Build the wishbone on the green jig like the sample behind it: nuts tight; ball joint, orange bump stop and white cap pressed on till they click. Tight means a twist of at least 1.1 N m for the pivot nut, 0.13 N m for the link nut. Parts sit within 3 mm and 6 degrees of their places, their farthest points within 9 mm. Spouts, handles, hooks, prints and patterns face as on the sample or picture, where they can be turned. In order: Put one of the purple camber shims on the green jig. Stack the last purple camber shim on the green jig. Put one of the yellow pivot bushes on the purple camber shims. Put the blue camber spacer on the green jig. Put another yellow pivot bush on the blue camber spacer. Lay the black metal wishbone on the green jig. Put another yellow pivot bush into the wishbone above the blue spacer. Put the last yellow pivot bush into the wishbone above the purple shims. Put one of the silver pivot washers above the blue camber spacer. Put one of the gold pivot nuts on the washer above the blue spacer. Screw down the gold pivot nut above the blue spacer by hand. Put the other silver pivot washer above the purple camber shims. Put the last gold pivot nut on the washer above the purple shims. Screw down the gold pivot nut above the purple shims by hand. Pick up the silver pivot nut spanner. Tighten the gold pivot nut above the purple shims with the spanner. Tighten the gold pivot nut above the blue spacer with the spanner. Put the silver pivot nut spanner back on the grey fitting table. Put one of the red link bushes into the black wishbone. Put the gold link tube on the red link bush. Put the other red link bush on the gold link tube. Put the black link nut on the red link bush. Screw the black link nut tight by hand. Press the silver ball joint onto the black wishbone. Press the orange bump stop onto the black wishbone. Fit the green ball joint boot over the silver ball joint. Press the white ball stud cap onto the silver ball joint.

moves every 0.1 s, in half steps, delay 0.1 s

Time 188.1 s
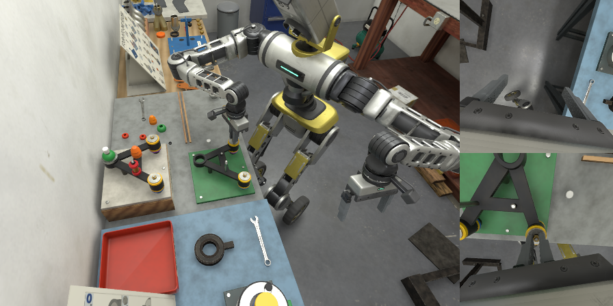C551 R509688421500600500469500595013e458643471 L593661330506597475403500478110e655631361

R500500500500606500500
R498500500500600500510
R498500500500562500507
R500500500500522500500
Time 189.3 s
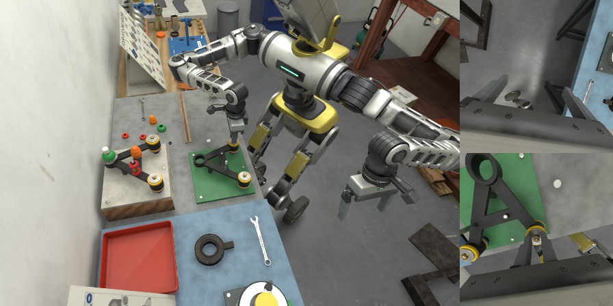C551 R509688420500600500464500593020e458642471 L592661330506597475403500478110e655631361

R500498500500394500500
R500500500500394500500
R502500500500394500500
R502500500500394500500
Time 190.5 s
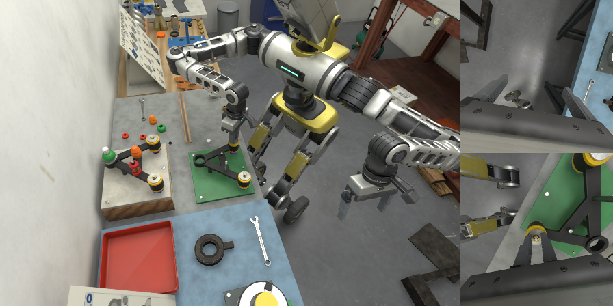C551 R509688420500600500465500406020e457635470 L593661330506597475403500478110e655631361

R500500502502394500500
R500500500500394498500
R500500500500394498500
R498500500500394500500e498484500
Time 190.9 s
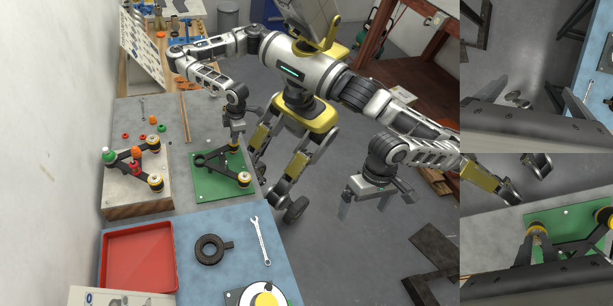C551 R509688421500600500543500410020e457634471 L593661330506597475403500478110e655631361

R500500500500392500500
R500498500500392500500
R500500500500394500500
R500500500500402500500
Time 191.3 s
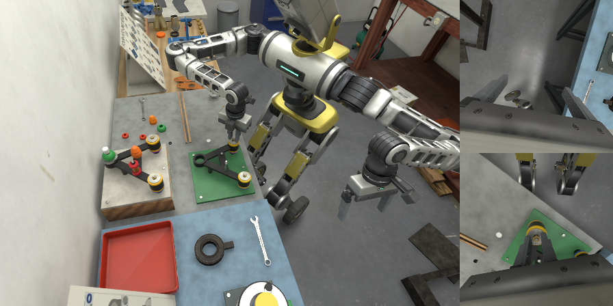C551 R509688421500600500595500469020e457631470 L592661330506597475403500478110e656631361

R500500500500438500500
R500500500500478500500
hold
R500500500500500500481
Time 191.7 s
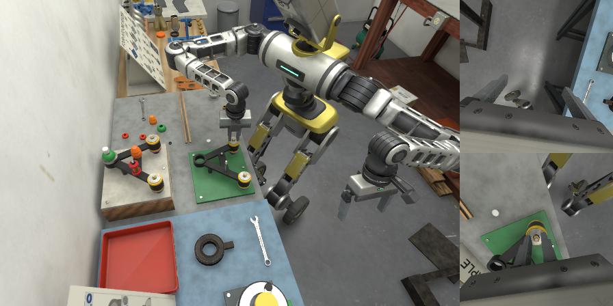C551 R509688421500600500600500506020e457631470 L593661330506597475403500478110e656631361

hold
hold
hold
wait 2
R500500500500544500500
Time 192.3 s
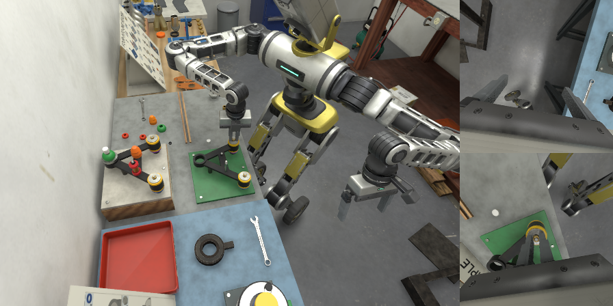C551 R509688421500600500600500506013e457631470 L593661330506597475403500478110e656631361

R500500500500590500500
R500500500500606500500
R500500500500606500500
R500500500500606500500
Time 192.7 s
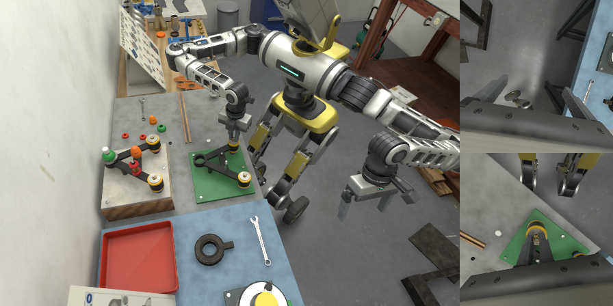C551 R509688421500600500578500438013e457633471 L593661330506597475403500478110e656631361

R500500500500606500500
R500500500500606500500e500500500
R500500500500608500500
R500500500500608500500
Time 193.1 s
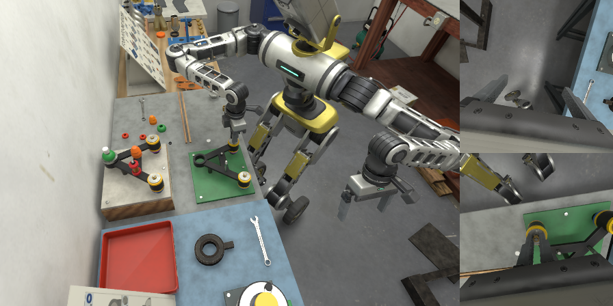C551 R509688421500600500509500400013e457634471 L593661330506597475403500478110e656631361

R500500500500606500500
R500500500500606500500
R500500500500606500500
R500500500500606500500
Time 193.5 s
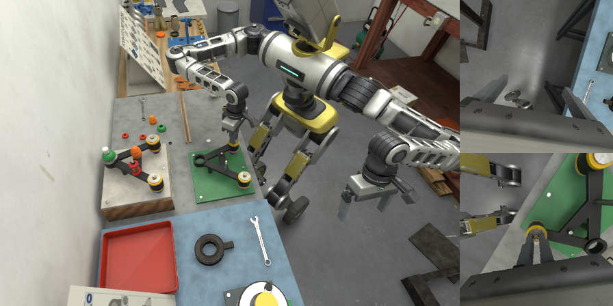C551 R509688421500600500435500424013e457636471 L593661330506597475403500478110e655631361

R500500500500606500500
R500500500500606500500
R500500500502608500500
R500500500502608500500
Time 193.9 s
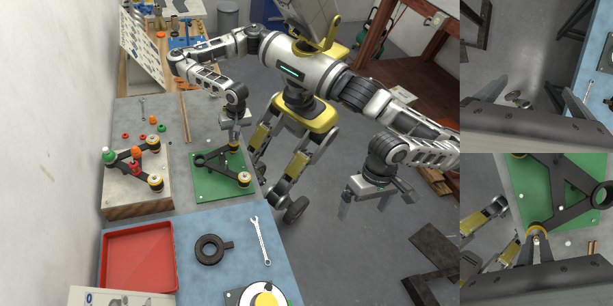C551 R509688421500600500400500495013e458639471 L592661330506597475403500478110e655631361

R500500500500606500500
R500500500500606500500
R500500500500606500500e500506502
R500500500500606500500
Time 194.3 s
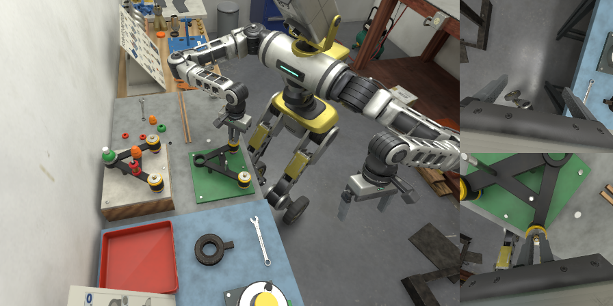C551 R509688421500600500427500568013e458641471 L592661330506597475403500478110e655631361

R500500500500606500500
R500500500500606500500
R500500500500606500500
R500500500500608500500
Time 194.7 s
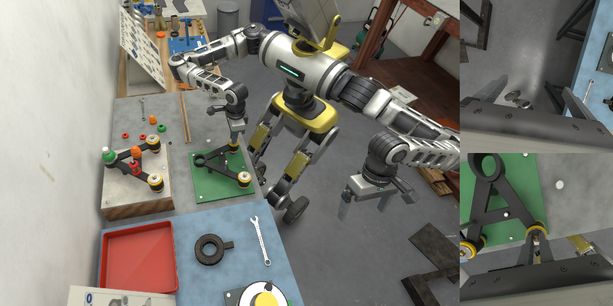C551 R509688421500600500498500600013e458644471 L592661330506597475403500478110e656631361

R500500500500600500510
R500500500500562500507
hold
hold
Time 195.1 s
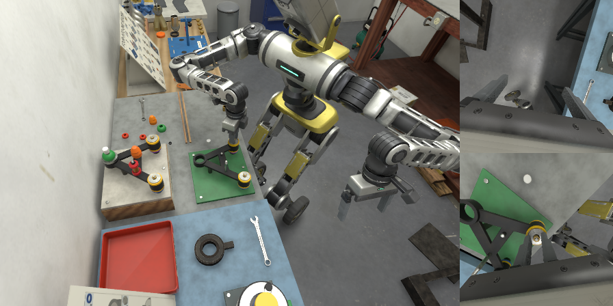C551 R509688421500600500545500589020e459646472 L593661330506597475403500478110e656631361

R500500500500492500500
R500500500500456500500
R500500500500416500500
R498500500500398500500
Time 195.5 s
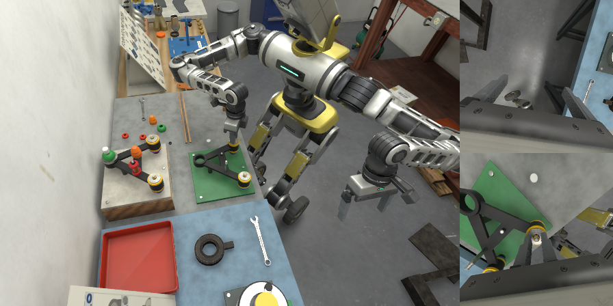C551 R509688421500600500514500599020e459645471 L593661330506597475403500478110e656631361

R500500498500394500500
R500500498500392500500e497482496
R500500500500392500500
R500500500500394500500
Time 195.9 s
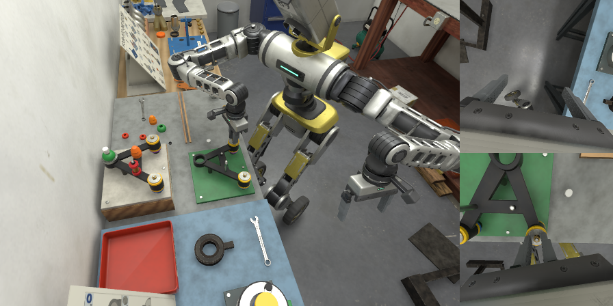C551 R509688420500600500438500578020e458641471 L592661330506597475403500478110e656631361

R500500502500394500500
R500498500500394500500
R502500500500394500500
R502500500500394500500
